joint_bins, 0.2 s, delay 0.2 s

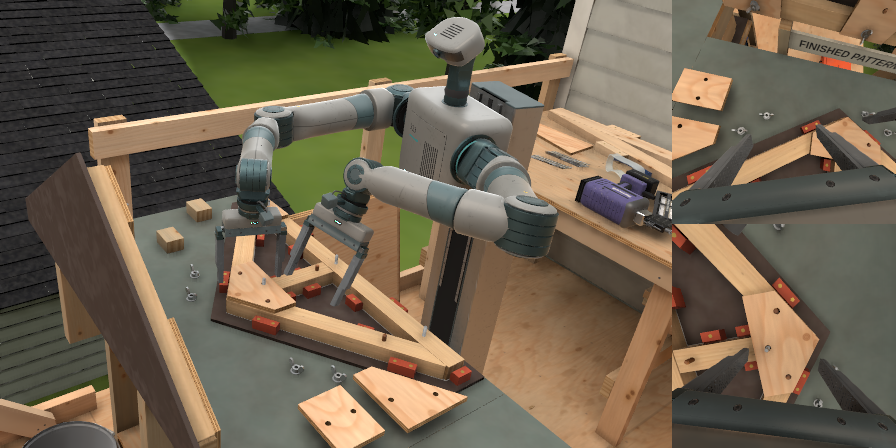R joints 89 -5 -85 63 -94 93 -16, 656 138 75, 1 1 -100, 99 -10 1, 128. L joints 115 61 -108 126 -102 80 98, 582 338 162, 41 8 -91, 51 -85 15, 116. Torso joints 676. Base. Camera 1085 1395 977, -40 -77 -49, -91 41 9

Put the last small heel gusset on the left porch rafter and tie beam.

130 148 131 153 112 113 177 254 133 143 122 122 133 138 159 255 128 128 128 128
